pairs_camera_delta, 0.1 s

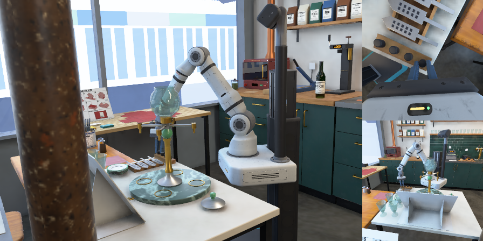R -122 169 1801, -7 100 -3, -89 -5 45, 19. Base. Camera 557, -5 -98 -20

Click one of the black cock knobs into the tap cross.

position x=-1 y=-9 z=-2 grip=-19 | base forward=+0 left=+0 turn_left=+0.0
